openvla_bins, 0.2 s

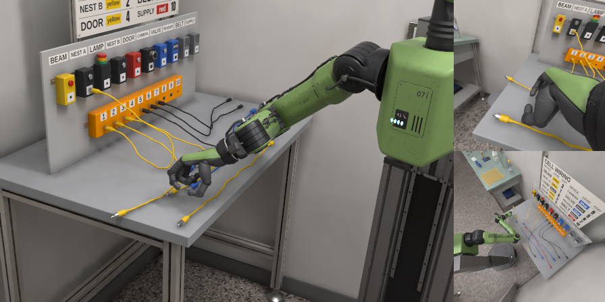R -107 104 1314, -37 92 9, -86 -38 34, 11, tips 17 28 106, 17 66 108, 6 43 74, -10 40 66. Base. Camera 676, 6 -92 -40

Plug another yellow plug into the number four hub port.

135 146 120 112 129 121 29 128 128 128 128 128 128 128 128 128 128 128 128 128 128 128
